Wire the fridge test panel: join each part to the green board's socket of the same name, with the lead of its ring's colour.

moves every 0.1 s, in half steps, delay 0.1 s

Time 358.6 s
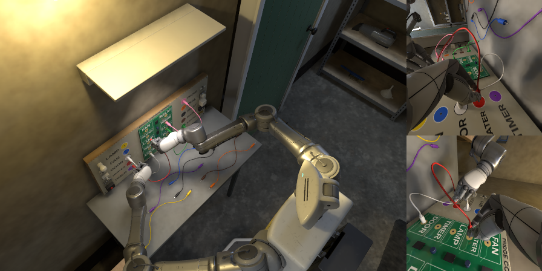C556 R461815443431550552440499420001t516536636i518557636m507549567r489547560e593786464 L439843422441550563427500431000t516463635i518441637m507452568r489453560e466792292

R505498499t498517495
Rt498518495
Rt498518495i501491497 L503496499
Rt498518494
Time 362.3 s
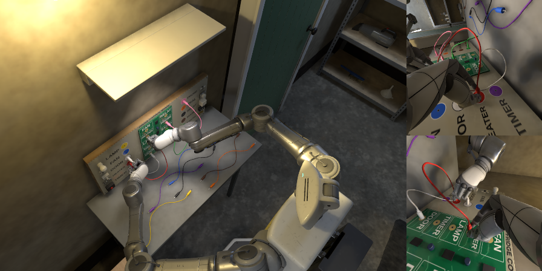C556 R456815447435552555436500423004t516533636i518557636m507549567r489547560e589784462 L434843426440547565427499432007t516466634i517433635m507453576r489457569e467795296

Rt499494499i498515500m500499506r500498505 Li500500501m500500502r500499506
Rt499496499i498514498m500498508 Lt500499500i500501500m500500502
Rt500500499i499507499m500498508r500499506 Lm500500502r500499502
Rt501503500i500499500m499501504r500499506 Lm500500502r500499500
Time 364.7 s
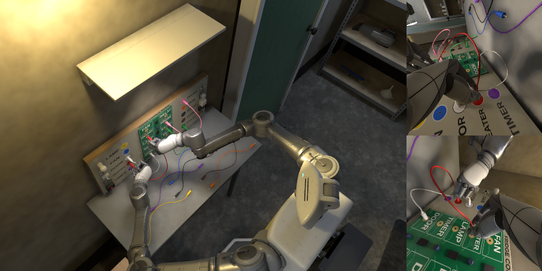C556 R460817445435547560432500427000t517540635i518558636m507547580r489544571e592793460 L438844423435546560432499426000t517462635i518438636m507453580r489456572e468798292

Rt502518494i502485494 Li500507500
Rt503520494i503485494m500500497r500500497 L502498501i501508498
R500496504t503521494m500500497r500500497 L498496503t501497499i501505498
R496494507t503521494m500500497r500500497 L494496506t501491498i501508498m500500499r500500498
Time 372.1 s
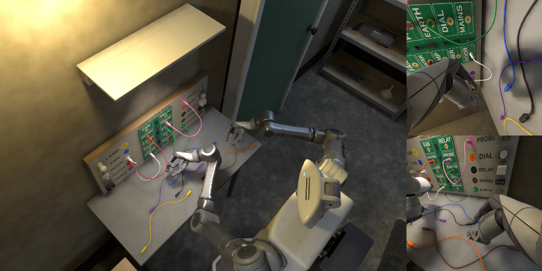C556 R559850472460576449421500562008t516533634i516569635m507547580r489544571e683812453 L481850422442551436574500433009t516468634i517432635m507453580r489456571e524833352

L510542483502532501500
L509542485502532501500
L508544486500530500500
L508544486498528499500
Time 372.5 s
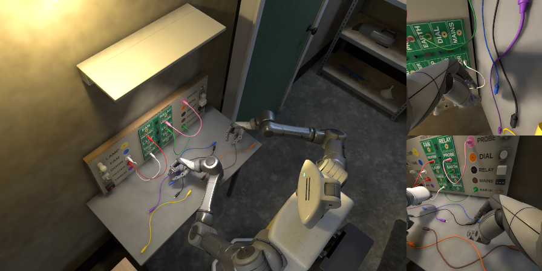C556 R559850472460577449421500562008t516533634i516569635m507547580r489544571e683812453 L483859420428550452556501417009t516468634i517432635m507453580r489456571e522841340

L506542490501520498500
L502540492501512498500
L500534496
L499524497
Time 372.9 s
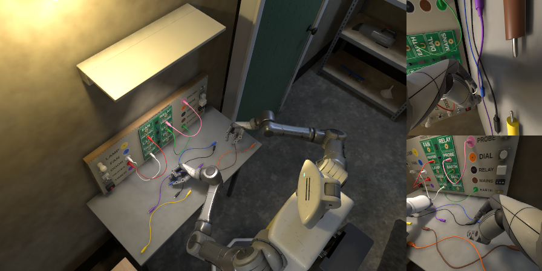C556 R559850472460577449421500562008t516533634i516569635m507547580r489544571e683812453 L483869419423551462544500410009t516468634i517432635m507453580r489456571e520845331

L501516498
L499510497
hold
hold
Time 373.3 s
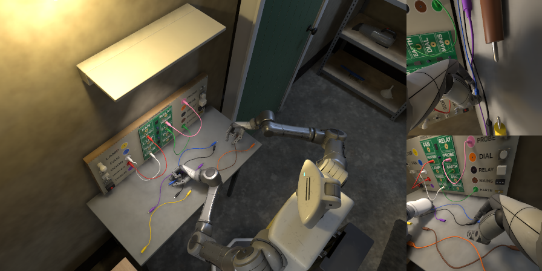C556 R559850472460577450421500562008t516533634i516569635m507547580r489544571e683812453 L483872419423551462544500410009t516468634i517432635m507453580r489456571e521845330

Lt500499500
Lt501495500i501503500
hold
Lt501495500i500504500
Lt501495500i500505500
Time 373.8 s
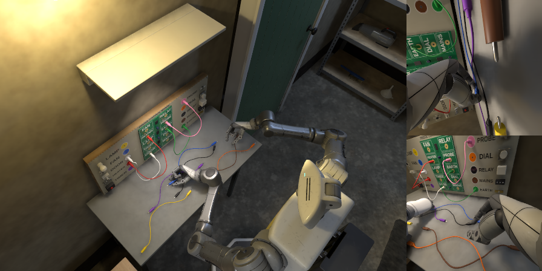C556 R559850472460576449421500562008t516533634i516569635m507547580r489544571e683812453 L483872419423551462544500410006t516465635i517432635m507453580r489456571e521845330

Lt501494500
Lt501494500i501505500
Lt501492499i501506500
Lt502491499i501506500
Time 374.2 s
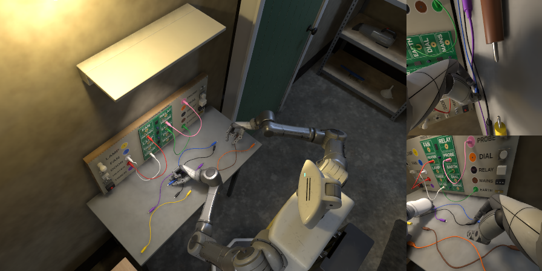C556 R559850472460576450421500562008t516533634i516569635m507547580r489544571e683812453 L483871419423551462544500410003t516464636i517436636m507453580r489456571e521845330

Lt501492498i501505498
Lt502485495i502512495m500500498r500500498
Lt503478492i504519492m500500496r500500497
Lt503475491i504520492r500500497
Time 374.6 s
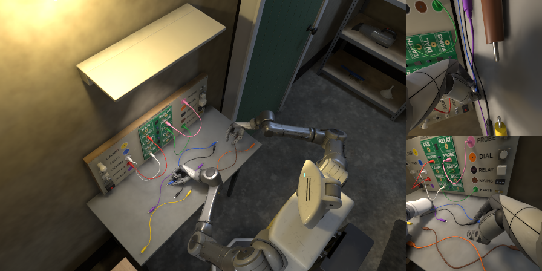C556 R559850472460577450421500562008t516533634i516569635m507547580r489544571e683812453 L483871419423551462544500410000t516462635i517439635m507453579r489456570e521845330

Lt503476491m500500497r500500497
R499498497 Lt502477491m500500497r500500497
Lt503477491m500500497r500500497
Lt503478491m500500497r500500497
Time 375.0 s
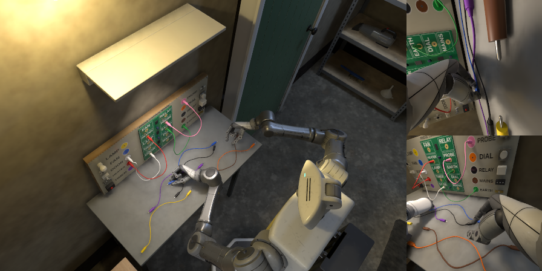C556 R559850472460577450421499562008t516533634i516569635m507547580r489544571e683812453 L483871419422550462544501410000t517460635i519439636m507453575r489456566e521845330

Lt503478492m500500497r500499497
Lt503478492m500500497r500499497
R498498499 Lt503477492m500500497
Lt503477492m500500497r500499498
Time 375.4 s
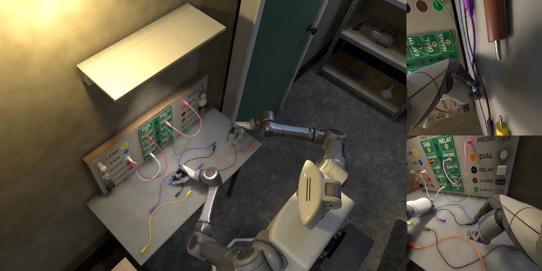C556 R559850472460577450421499562008t516533634i516569635m507547580r489544571e683812453 L483871419422550462544501410000t517461635i519439636m507453571r489455562e521845330

hold
Lt504477491m500499498r500499499
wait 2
Rt500497500i500502500 L500500496
L500492496e492496502
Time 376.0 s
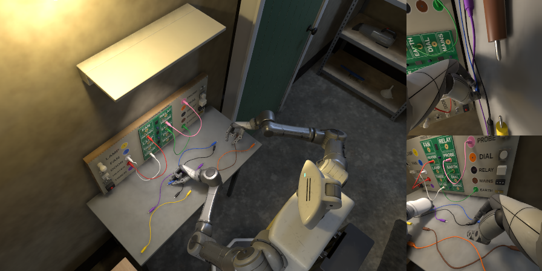C556 R559850472460577450421499562008t516533634i516569635m507547580r489544571e683812453 L483871419422550462544501410000t517460635i519439636m507452568r489454561e521845330

Ri500502500 L501480498
L501464498t504481493i500518492r499499500
L502450497t504488496i499512495
L504442493t504489497i499510497
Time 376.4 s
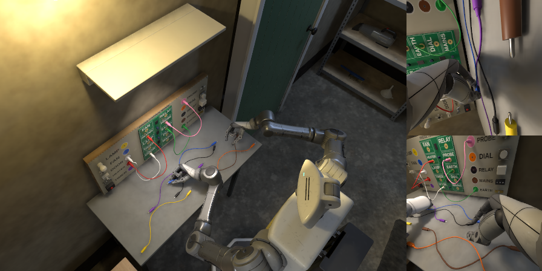C556 R559850472460576449421500562012t515530634i517570635m507547580r489544571e683812453 L483867419423551462544500410000t517460635i520438636m507452567r489454560e520845330

L513444489502502501500t504489497
L524448487502504501500t504488496i501511496
L536452491502510501500t504486495i501514495
L544454501502518501500t505484494i502516494
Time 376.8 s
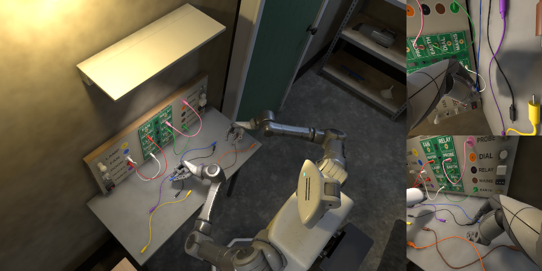C556 R559850472460576449421500562012t515530634i517571635m507547580r489544571e683812453 L486856418422551464542501409000t517460635i518438636m507452567r488453560e519844330

R501498498 L545452518503526502500t505481494i503517494e486492503
L543446533506532501500t505484495i503515495
L541442541506534501500t505482494i503517494
L543442542504536500500t505480493i503520492
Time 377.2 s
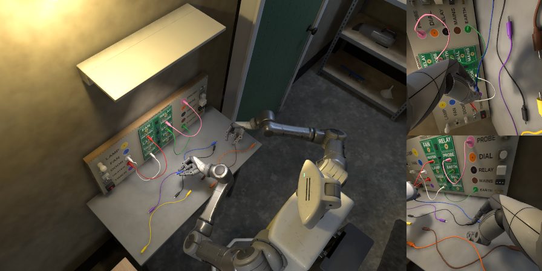C556 R559850472460576449421500562012t515530634i517571635m507547580r489544571e683812453 L495845422416551481525504403000t517460635i518438636m507452567r488453560e516843330

L541440541506536501500t505478492i503522491
L541442541507536500500t505478492
L541442541507536500500t505479492e475474518
L538442541506536501500t505479492
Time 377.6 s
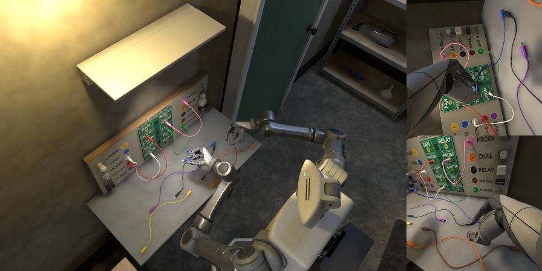C556 R559850472460576449421500562012t515530634i517571635m507547580r489544571e683812453 L505832433414551506498508400000t517460635i519438636m507452567r488453560e513840334

L538440541506536501500
L538440541507536500500t506478492e469468521
L538442541507536500500t506478492e459456522
L538442541507538500500t506479492e461454523
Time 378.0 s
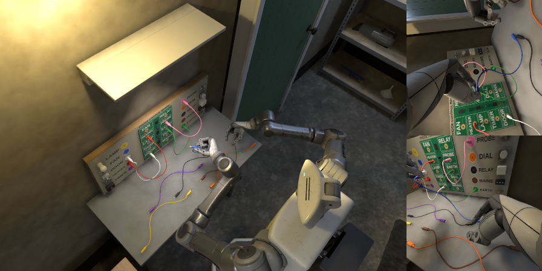C556 R559850472460576449421500562012t515530634i517571635m507547580r489544571e683812453 L513820444419549530472512405000t517460635i519438636m507452567r488453560e507833338

L536440540507536500500t506479492e466456522
L534438537507536500500t506479492e469456521
L527430528504534500500t506479492
L519422516504532500500t507479492
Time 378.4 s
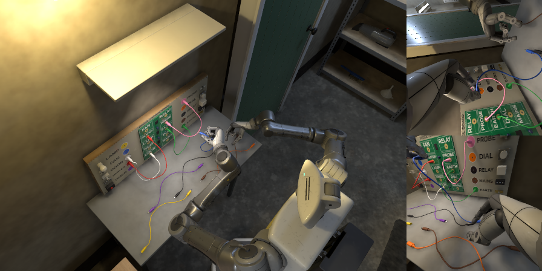C556 R559850472460576449421500562012t515530634i517571635m507547580r489544571e683812453 L522807454430547553447516416000t517460635i519438636m507452567r488453560e500823343

L511412504503530499500t507479492
L505406496501528498500t507479492
L503402490500526500500t507479492
L502402489500526500500t507479492
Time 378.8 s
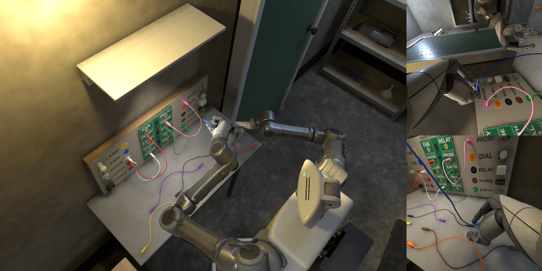C556 R559850472460576449421500562012t515530634i517571635m507547580r489544571e683812453 L526789457443546568430517430000t517460635i519438636m507452567r488453560e490810346

R498500496 L501408491500524500500t507479492
R492504493 L501420491501520498500t507479492
R482514487 L500450493501514498500t508479492
R474526482 L500482493500508500500t508479492
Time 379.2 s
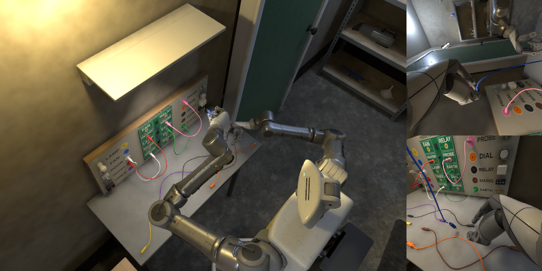C556 R558850472460576449421500562012t515530634i517571635m507547580r489544571e683813453 L527770456456546577419517444000t517460635i519438636m507452567r488453560e481793346

R466534475 L499512495500504500500t507482493i501519492
R462536475 L499532497t506488496i500513495
R465532477 L499538497t505490497i500511496
R474522482 L500532496t505489497i501509497
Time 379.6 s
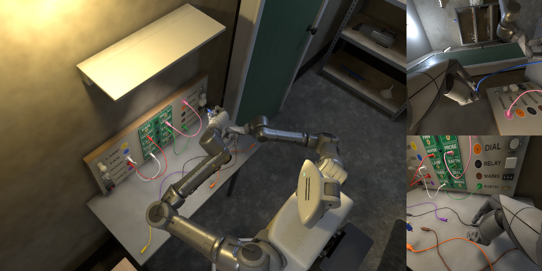C556 R551857468460576449421500562012t515530634i517571635m507547580r489544571e676820451 L527771456459546579417517447000t517461635i517438636m507452567r488453560e480793345

R487512487 L502518497t505488497
L502506497t505488497
Lt505488497
Lt505489497
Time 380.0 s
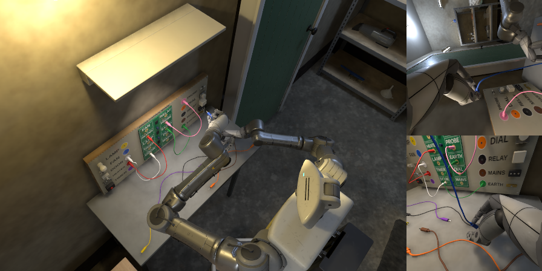C556 R547861466460577449421500562012t515530634i517571635m507547580r489544571e673824449 L527776456459546579417517447000t517461635i517438636m507452567r488453560e481797343

Lt505489497i502510497
Lt505489497
Lt505489497
L499498495t505489496i501511496
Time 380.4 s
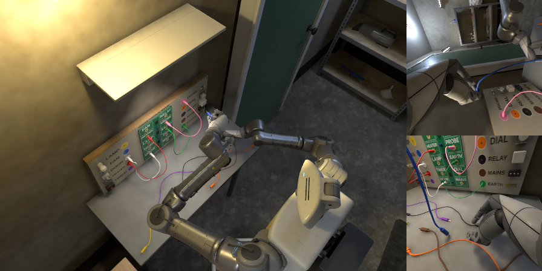C556 R547861466460577449421500562012t515530634i517571635m507547580r489544571e673824449 L527776456459546579417517447000t517461635i517438636m507452567r488453560e481797343

Lt505489496
Lt505489496
Lt505489497
Lt505489497
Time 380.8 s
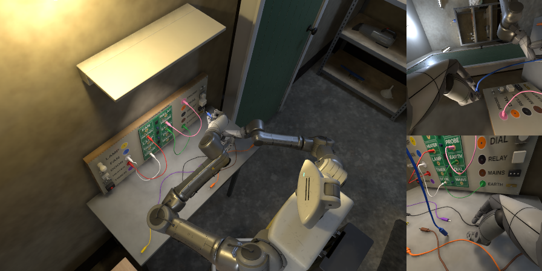C556 R547861466460577449421500562012t515530634i517571635m507547580r489544571e673824449 L527776456459546579417517447000t517461635i517438636m507452567r488453560e481797343

Lt505489497
Lt505488497
Lt505488497
Lt505488497
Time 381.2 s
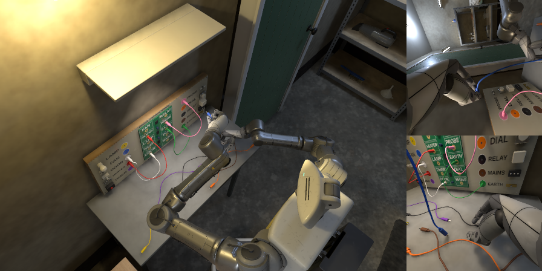C556 R547861466460576449421500562012t515530634i517571635m507547580r489544571e673824449 L527776456459546579417517447000t517461635i517438636m507452567r488453560e481797343

Lt505488497
Lt505488497
Lt505488497
Lt505488496
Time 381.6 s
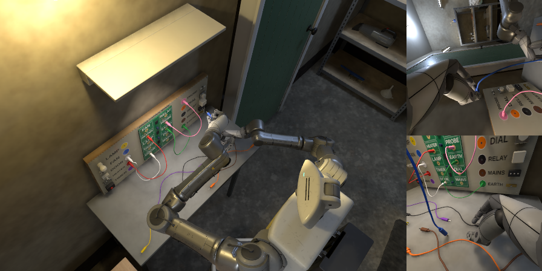C556 R547861466460577449421500562012t515530634i517571635m507547580r489544571e673824449 L527776456459546579417517447000t517461635i517438636m507452567r488453560e481797343

Lt505488496
R494500483508500495500 Lt505489496
R483504455519500488500 Lt505489497
R475504433528500484500 Lt505489497
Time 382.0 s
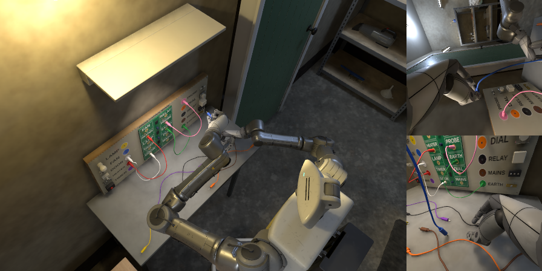C556 R547861465461578451421499562012t515530634i517571635m507547580r489544571e672825449 L527776456459546579417517447000t517461635i517438636m507452567r488453560e481797343

R470504429532500482500 Lt505489497
R472504434528502484500 Lt505488497
R475504445522502487500 Lt505488497
R477504456514500492500 Lt505488497
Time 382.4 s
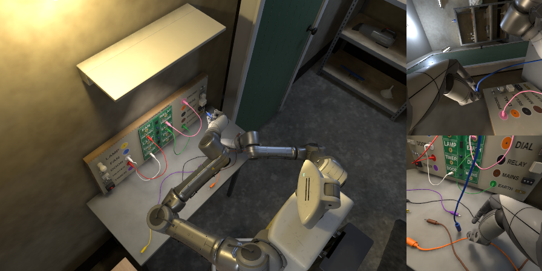C556 R542863452471591469421496562012t515530634i517571635m507547580r489544571e664834443 L527776456459546579417517447000t517461635i517438636m507452567r488453560e481797343

R479504464 Lt505488497
R487504476 Lt505488496
R494500490 Lt505488496
Lt505489496
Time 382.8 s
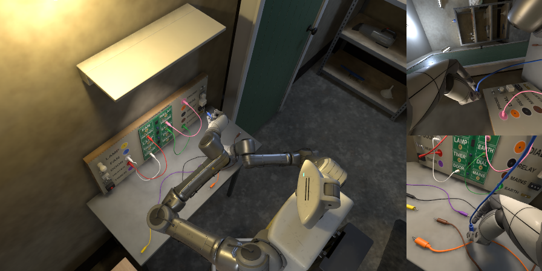C556 R537865445474593475421495562012t515530634i517571635m507547580r489544571e657839440 L527776456459546579417517447000t517461635i517438636m507452567r488453560e481797343

Lt505489497
Lt505489497
R499498497t500503500i500496500 Lt505489497
Rt501504500i500495500 Lt505488497
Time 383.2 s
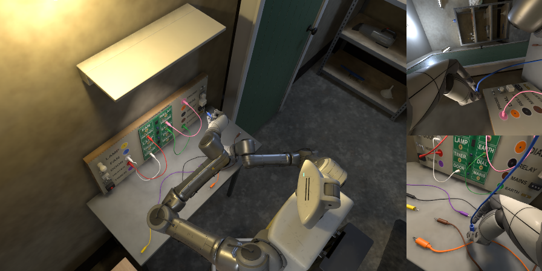C556 R537864445474593475421495562012t515530634i517571635m507547580r489544571e657839440 L527776456459546579417517447000t517461635i517438636m507452567r488453560e481797343

Ri500495500 Lt505488497
Rt501503500i501495500 Lt505488497
Rt501503500i501495500 Lt505489497
Ri501495500 Lt505489496
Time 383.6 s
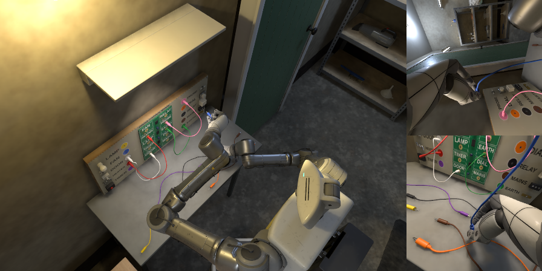C556 R537864444474593475421495562006t516534634i517565636m507547580r489544571e657839440 L527776456459546579417517447000t517461635i517438636m507452567r488453560e481797343

Rt500503501i500495500 Lt505489496
Rt500499500i500497500 Lt505489497
Rt500507498i501493497m500500499r500500499 Lt505489497
Rt501514495i502486494m500500497r500500497 Lt505488497
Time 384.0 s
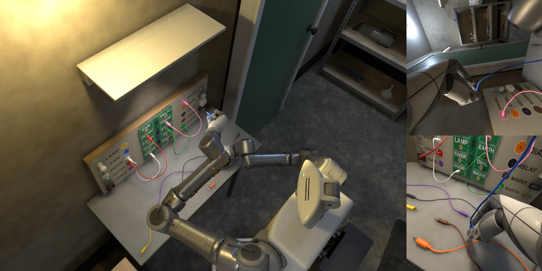C556 R537864444474593475421495562002t516535635i517561636m507547580r489544571e657839440 L527776456459546579417517447000t517461635i517438636m507452567r488453560e481797343

Rt502521493i503482492m500500496 Lt505488497
Rt502519493r500500497 Lt505488497
R500490496502498501500t502519493m500500497r500500497 L499504495t505488497
R497474493506498501500t501519493m500500497r500500497 L494518490t505489497
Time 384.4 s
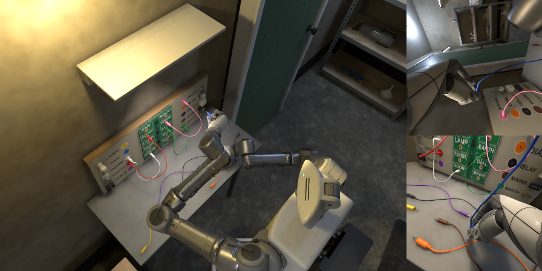C556 R537865445474593475421495562000t516537634i517559635m507547577r489544568e657839440 L527776456459546579417517447000t517461635i517438636m507452567r488453560e481797343

R490464489511494504500t501519494i503482493m500500497r500500497 L486526477501498498500t504489496
R481460484518490506500t501519494m500500497r500501497 L474526466505496496500t504488496
R476458478524486507500t501519493m500500497r500501497 L464524455506496494500t504488497
R471458474527484509500t501518493m500500497r500501497 L459522448504496493500t504489497
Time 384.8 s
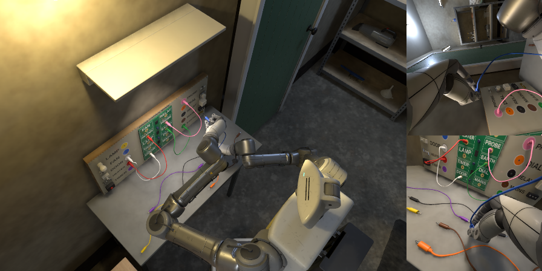C556 R535858443473594481419488557000t516538634i517560635m507547573r489544564e655838441 L524781452459546579418519446000t517461635i517438636m507452567r488453560e480802337

R471460474531482511500t501518493m500500497e476496509 L456522446503494495500t504489497
R471460474531482511500t501518494m500501497r500501498e476494509 L456522446505494496500t504488496
R471460474530482513500t501518494e474496508 L456520446506494494500t505487496
R471460474530482513500t501518494m500501498r499502499 L456520446506494494500t505487496i502511496
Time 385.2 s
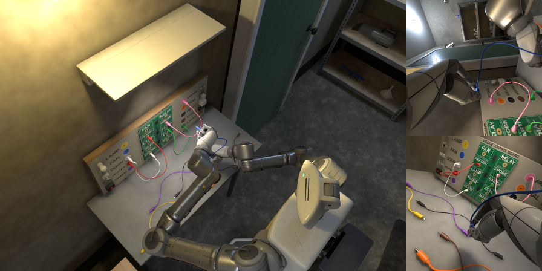C556 R529849439467594498414471542000t516538634i517560635m507547569r489545561e650837443 L514786441458545579421524444000t517461635i517438636m507452567r488453560e478810322

R470460475531482511500t501518493 L456522446506494494500t504489497i501510497
R472460476531482511500t501519493 L457522447504494493500t504489497
R473462475531482511500t501519493 L456522446503494495500t504489497
R473462475530482513500t501518494 L457520447505494496500t504489497
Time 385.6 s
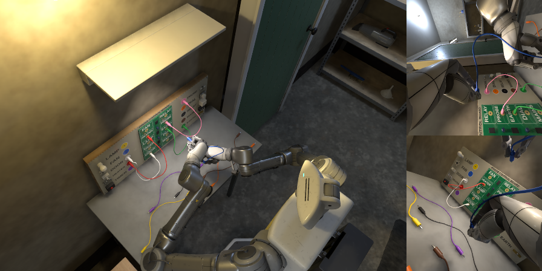C556 R522841434458590515413456521000t516538634i517560635m507549568r488547560e644837445 L504791429457544579425530442000t517461635i517438636m507452567r488453560e478815305

R472462476530482513500t501518494i504481492 L457520447506494494500t504489497
R472462476531482511500t501518493 L456520446506494494500t504489497
R472462476531482511500t502519493i503480491 L457522447506494494500t504489497
R474462477530482513500t502519493 L457522447506494494500t504489497
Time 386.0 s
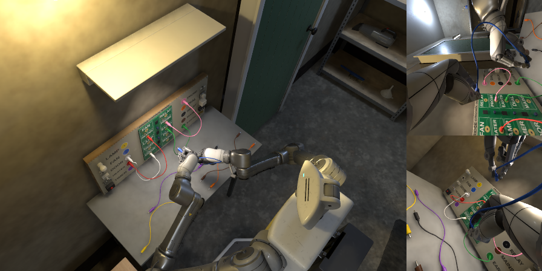C556 R515832430448581528416446498000t516538634i523559636m507548568r488547560e639835446 L494795418455543579429536440000t517461635i517438636m507452567r488453560e479818287

R474464477530482513500t501518494 L456520448503494495500t504488496i502512496
R473462479531482511500t502518494e473478519 L456522448503494495500t504489497i502511497
R473462479531484511500t502519494e472474520 L457522447506494494500t504489497
R475462480531484511500t502519494i497481492e474476520 L457520447506494494500t504489497
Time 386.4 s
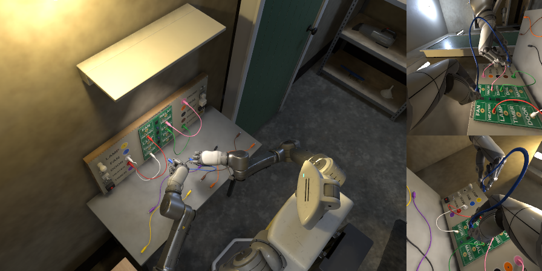C556 R508824425437568538423442474000t517538634i524559636m507548568r488547560e633832449 L484800406454542578433541438000t517461635i517438636m507452567r488453560e482818271

R476464478531482511500t502519493 L457520447505494496500t504488496i501512496
R475464480531480511500t502519493 L458522449505494496500t504489496i501511496
R474464482530482513500t502519493i500480491 L458522449504494493500t504489496
R474462482528482512500t501519493i500479491 L458520449504494493500t504488496i502510496
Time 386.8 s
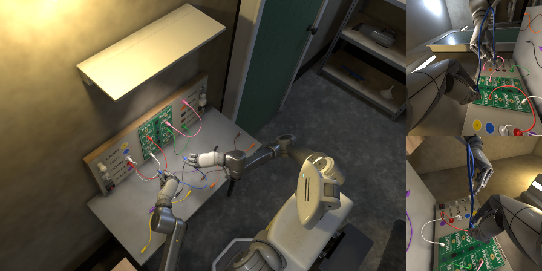C556 R501816421427552543432445451000t517538634i521560636m507548568r488547560e628827453 L474805395453541578437546438000t517461635i517438636m507452567r488453560e487815256

R480470483523486509500t501518494 L468514460505494496500t504488497
R493484491511492504500t502518493i494482491 L486506480t504487496
Rt502518493 Lt504488497
Rt502518493 Lt504488497i501510497
